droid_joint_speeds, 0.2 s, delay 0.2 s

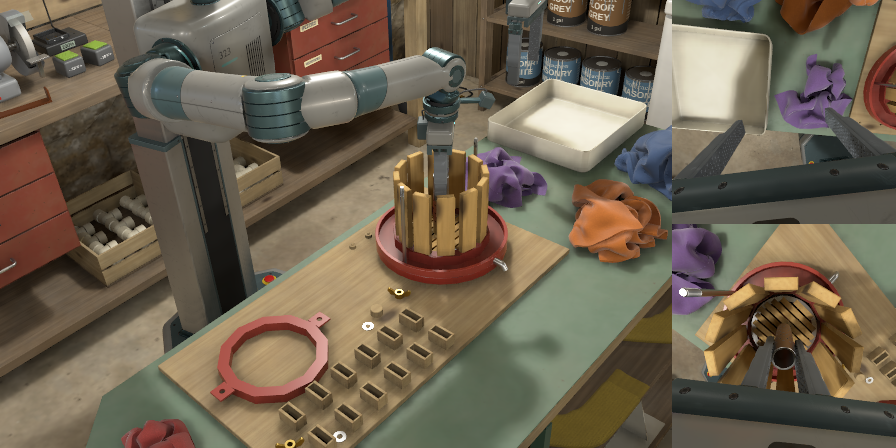R joints 102 19 -102 90 -79 82 48, 636 -51 150, 0 0 -100, 35 -94 0, 31. L joints 109 45 -97 84 102 -97 38, 666 341 257, 0 0 -100, 0 -100 0, 128. Torso joints 654. Base. Camera 1143 -1193 967, -46 68 -58, 86 51 -9

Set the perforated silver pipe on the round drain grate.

[0.01, 0.00, 0.00, 0.00, 0.01, 0.01, 0.00, 0.64, 0.00, 0.00, 0.00, 0.00, 0.00, 0.00, 0.00, 0.00, 0.000, 0.000, 0.000, 0.00]
